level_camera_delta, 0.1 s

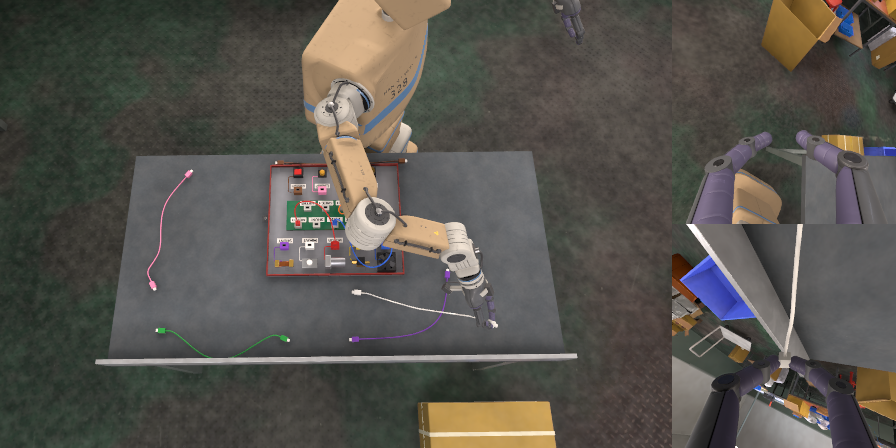R 394 1294 198, 44 71 -55, 43 37 82, 8, tips 0 -12 146, 0 13 146. L 682 1154 988, 51 81 -30, 11 -41 -91, 27, tips 0 22 146, 0 -22 147. Base. Camera 1437, 0 94 34, 100 0 0

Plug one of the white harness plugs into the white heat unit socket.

R537472492486488505492t500513495i500482492 L500500500500500500501t500500500i500500500 B500500500
